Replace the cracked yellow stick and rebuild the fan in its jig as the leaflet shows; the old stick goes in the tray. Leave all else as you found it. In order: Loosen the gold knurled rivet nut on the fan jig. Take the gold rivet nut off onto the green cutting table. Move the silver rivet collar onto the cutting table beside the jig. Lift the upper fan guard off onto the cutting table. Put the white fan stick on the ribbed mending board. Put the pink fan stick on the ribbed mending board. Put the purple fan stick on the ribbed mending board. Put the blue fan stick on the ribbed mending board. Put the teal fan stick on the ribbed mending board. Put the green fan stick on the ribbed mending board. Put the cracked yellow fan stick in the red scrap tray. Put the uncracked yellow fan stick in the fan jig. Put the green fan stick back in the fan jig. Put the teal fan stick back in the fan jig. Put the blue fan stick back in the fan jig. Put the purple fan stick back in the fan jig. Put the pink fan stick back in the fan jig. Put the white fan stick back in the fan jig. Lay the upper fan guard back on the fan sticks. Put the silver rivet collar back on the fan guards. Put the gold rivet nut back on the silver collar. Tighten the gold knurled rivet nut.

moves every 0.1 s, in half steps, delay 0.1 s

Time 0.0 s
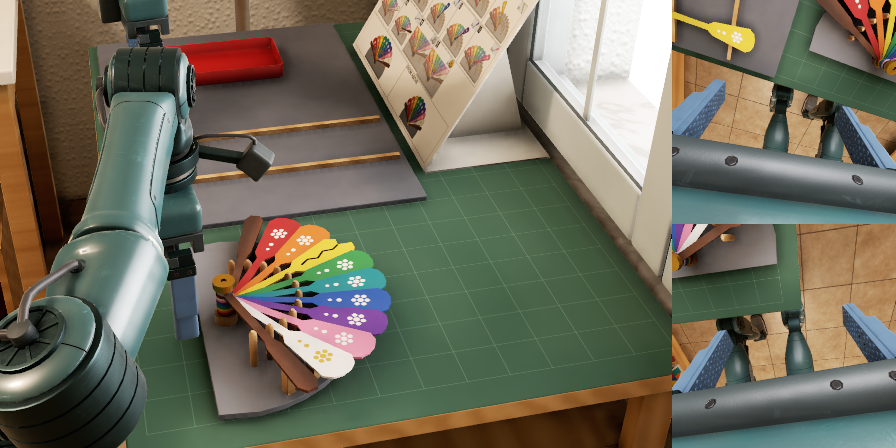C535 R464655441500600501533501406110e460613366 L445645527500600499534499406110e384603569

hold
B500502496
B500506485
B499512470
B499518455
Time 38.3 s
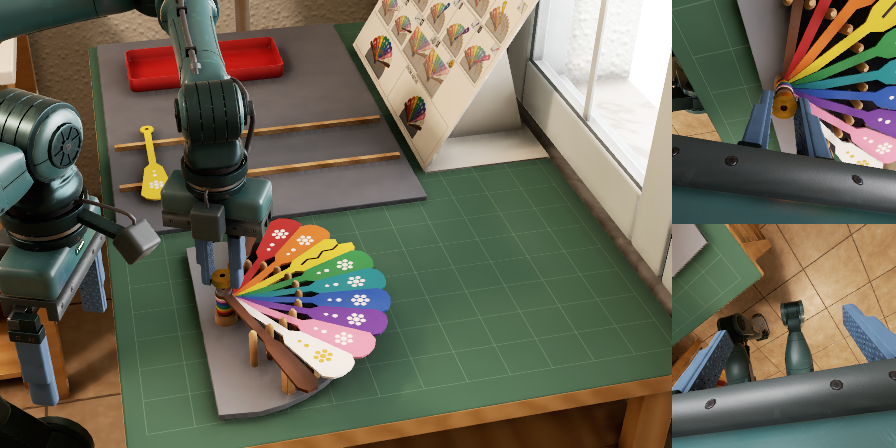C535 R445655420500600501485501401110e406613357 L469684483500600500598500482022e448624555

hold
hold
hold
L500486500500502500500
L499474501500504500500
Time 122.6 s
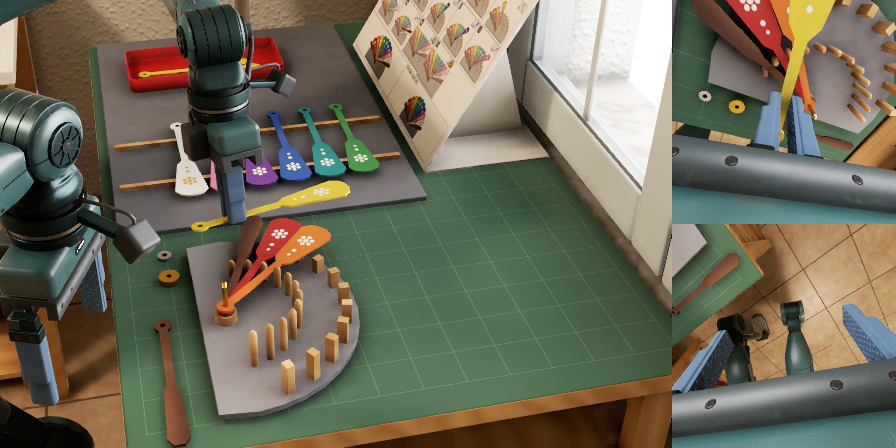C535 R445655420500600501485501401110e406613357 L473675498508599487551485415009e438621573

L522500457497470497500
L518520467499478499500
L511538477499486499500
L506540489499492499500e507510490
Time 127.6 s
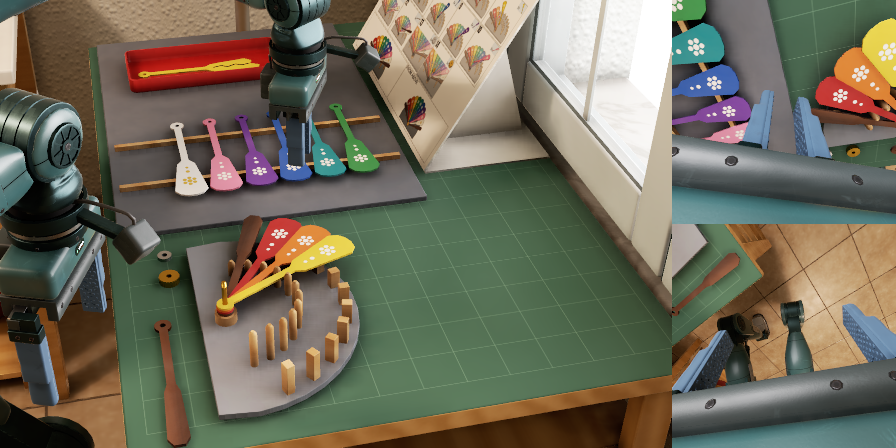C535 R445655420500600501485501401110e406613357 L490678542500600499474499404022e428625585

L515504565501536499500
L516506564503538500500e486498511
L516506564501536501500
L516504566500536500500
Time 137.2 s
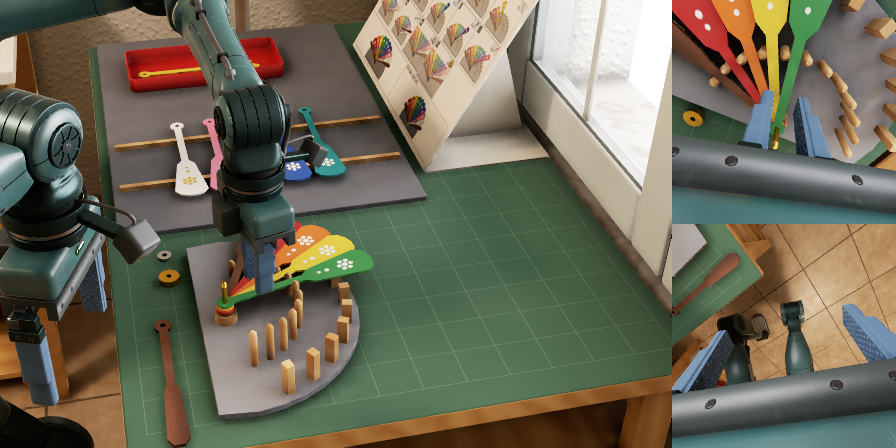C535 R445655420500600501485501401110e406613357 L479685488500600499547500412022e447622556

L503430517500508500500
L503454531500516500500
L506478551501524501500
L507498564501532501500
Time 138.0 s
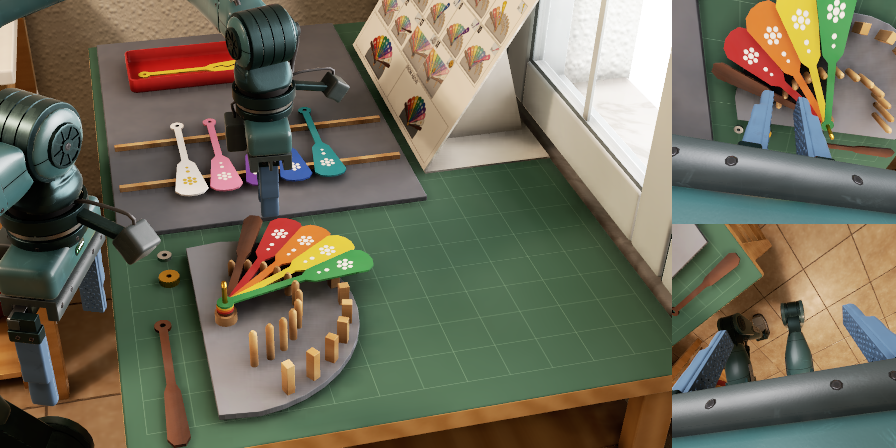C535 R445655420500600501485501401110e406613357 L482676511500600500510500401022e438619572

L509506576500538500500
L507508575500536500500
L509506573500536500500
L510506575500538500500
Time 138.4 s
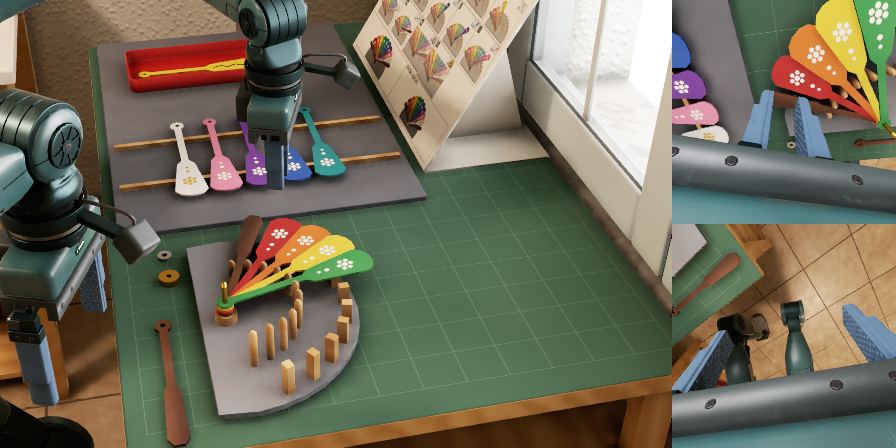C535 R445655420500600501485501401110e406613357 L484677527500600499482499402022e431622581

L509506573501538501500
L507506575501536501500
L509506576500536500500
L507506575501538499500e470500524
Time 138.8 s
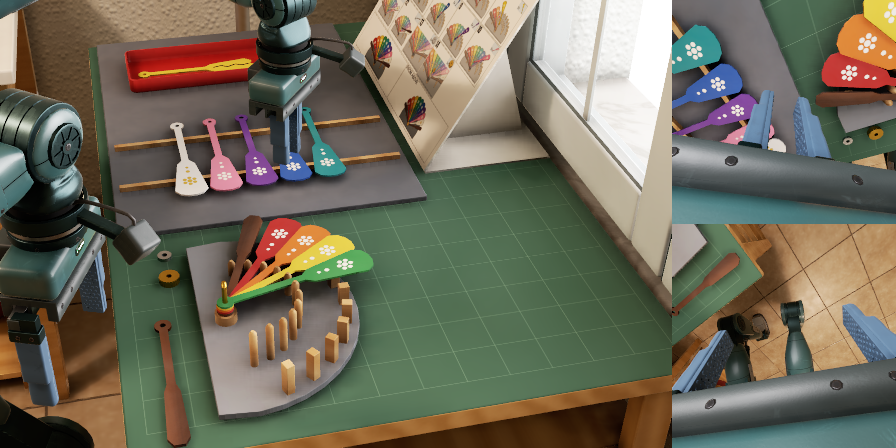C535 R445655420500600501485501401110e406613357 L486678544500600499456499410022e425624588

L509506573503538500500
L510506575501536501500
L509506576500536500500
L507506575500538500500
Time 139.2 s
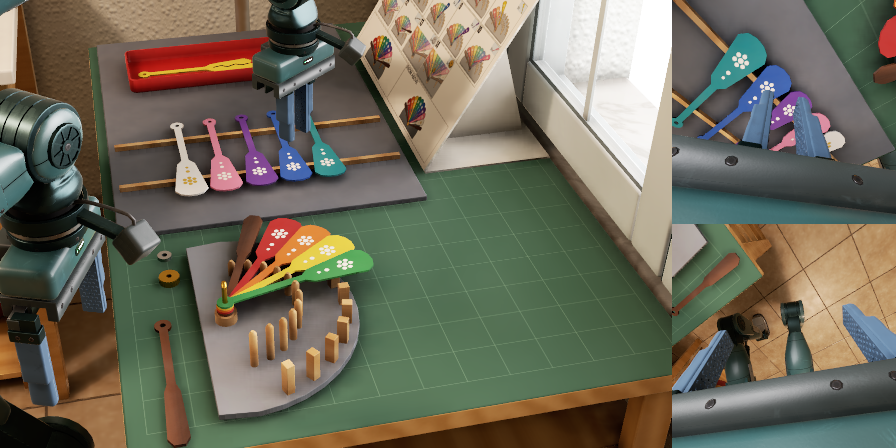C535 R445655420500600501485501401110e406613357 L488679560500600500432500426022e419625592

L509506573500538500500
L510506575500538500500
L507506575500536500500
L507506572501536501500
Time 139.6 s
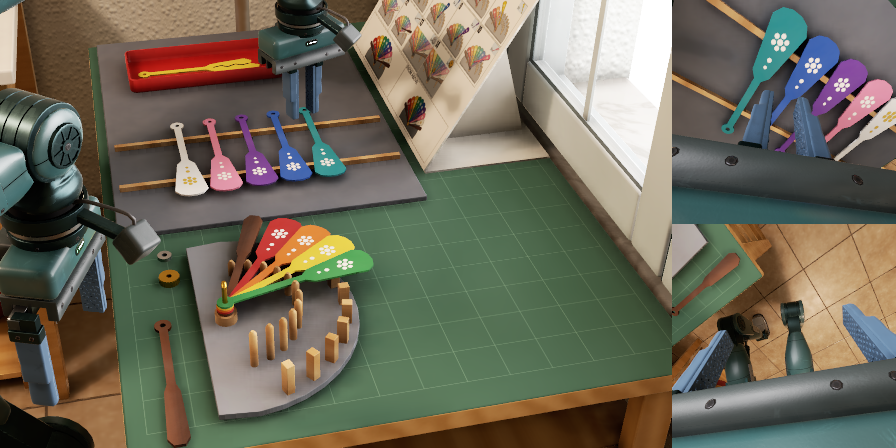C535 R445655420500600501485501401110e406613357 L490681575500600499416500446022e417626594

L509508573501536501500
L509510568500534500500e497498500
L506526554501526499500
L504542535501518499500
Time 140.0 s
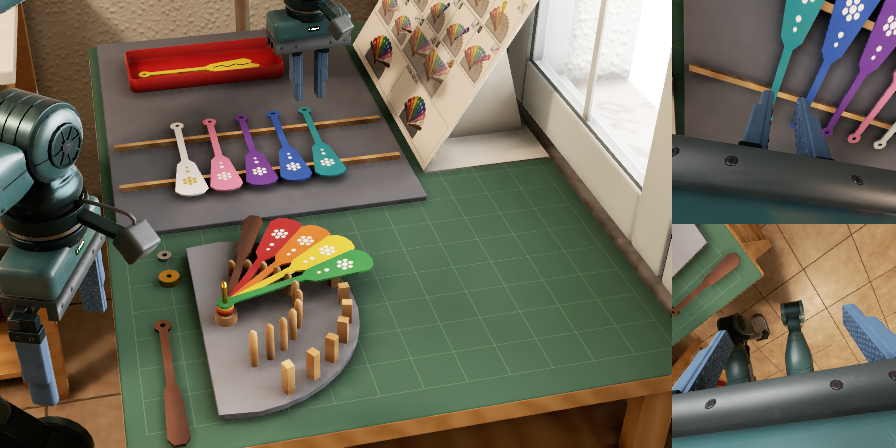C535 R445655420500600501485501401110e406613357 L491684591500600499405500470022e416627594

L503546520500510500500
L500536508500504500500
L499520501
L500506500
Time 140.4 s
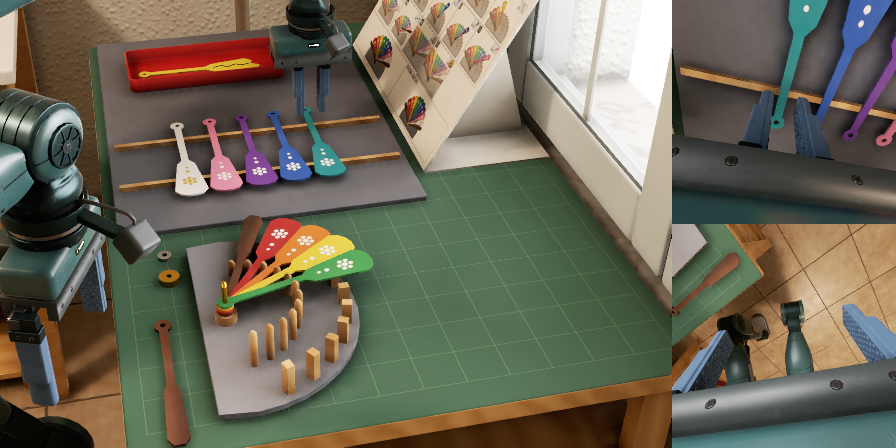C535 R445655420500600501485501401110e406613357 L492692594500600499403500475022e417629594

hold
hold
L500512500
L500526497
L500528497
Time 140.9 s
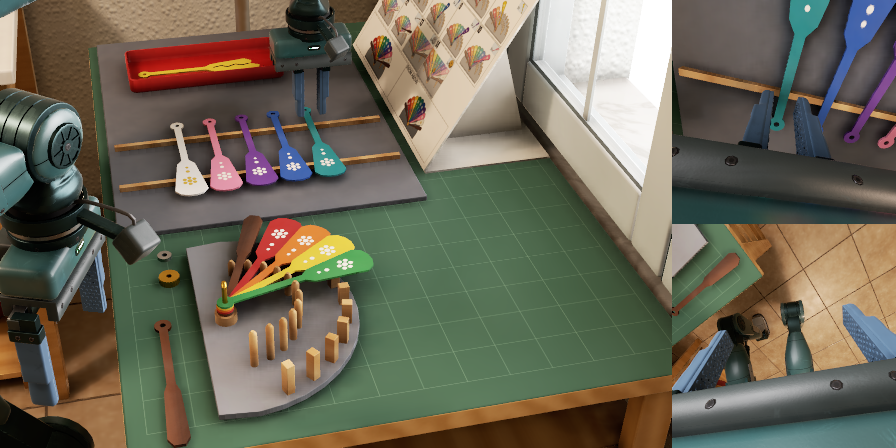C535 R445655420500600501485501401110e406613357 L492694594500600500403500475022e417630594

L500520500
L500512500
L500504500
hold
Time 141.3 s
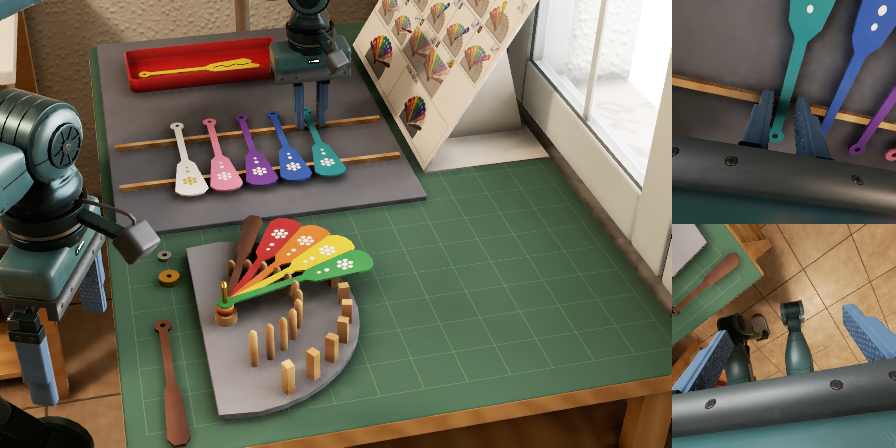C535 R445655420500600501485501401110e406613357 L492697594500600500403500475022e417631594

L500502500500500500478
hold
hold
hold
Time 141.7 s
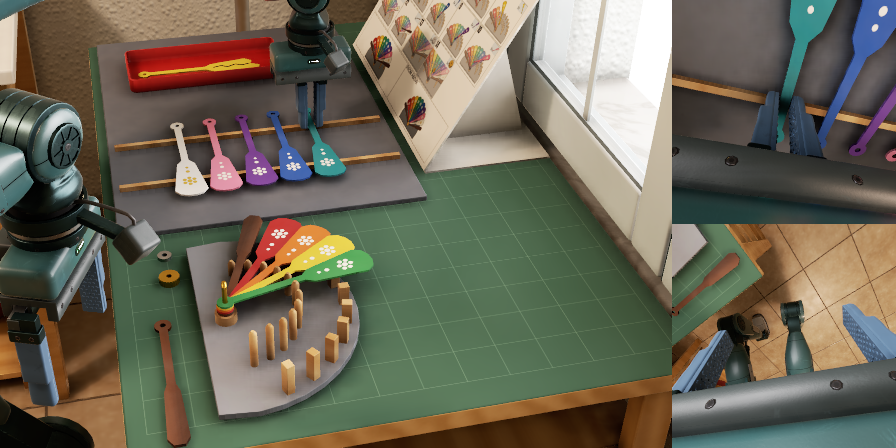C535 R445655420500600501485501401110e406613357 L492697593500600500403500475010e417631594

L500500500
L500488500
L500472497
L500450489500494500500
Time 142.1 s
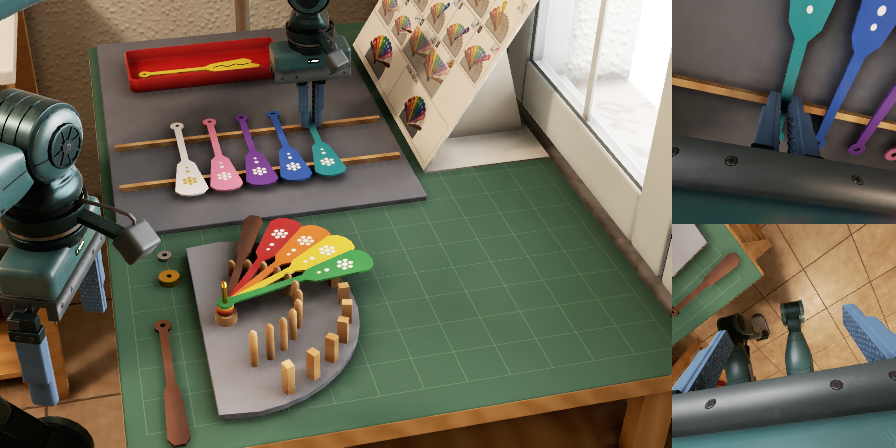C535 R445655420500600501485501401110e406613357 L492695593500600500403500475009e417630594

L497440475500488503500
L494454455500482503500e501482499
L494474435499474501500e506484497
L492486422497468503500
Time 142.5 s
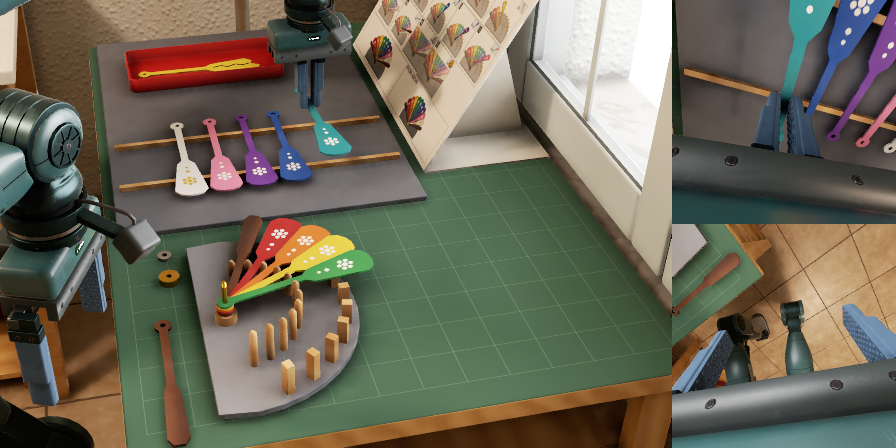C535 R445655420500600501485501401110e406613357 L491686588499600500406499467009e417628594

L491490415497466503500
L491492412497464503500
L491492412497462503500
L491490412497462503500
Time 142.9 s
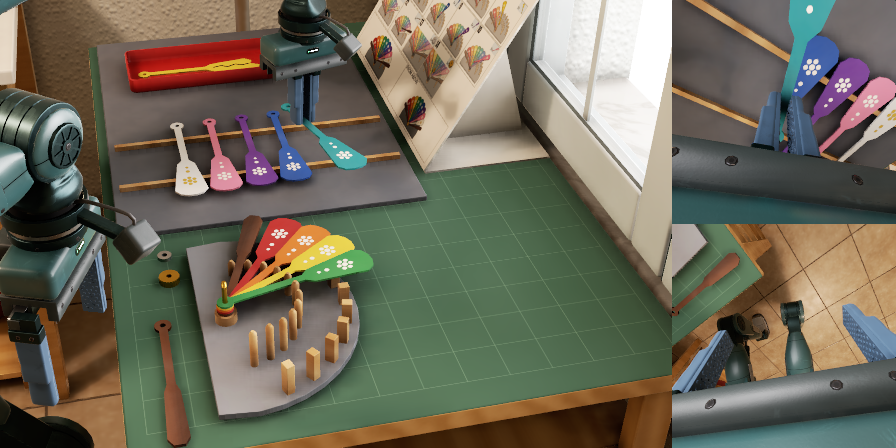C535 R445655420500600501485501401110e406613357 L489683568497600498419496441009e420626592

L491490412496464504500e524488481
L491490412496464504500
L491490412496464501500
L491490412496464501500
